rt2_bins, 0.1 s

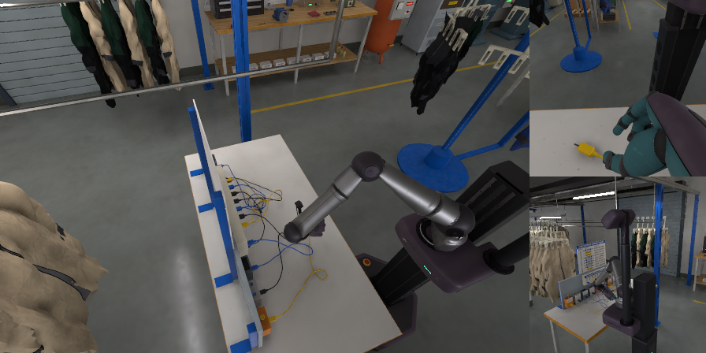R 392 -287 84, -20 -58 -79, -95 32 0, 13, tips 15 27 125, 15 66 125, 6 43 74, -10 40 66, -22 39 60. Base. Camera 814 190 1087, -24 -60 -76, -94 35 1

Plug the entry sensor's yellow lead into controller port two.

0 128 127 127 128 128 127 223 128 128 128 128 128 128 128 128 128 128 128 128 128 128 128 128 128 128
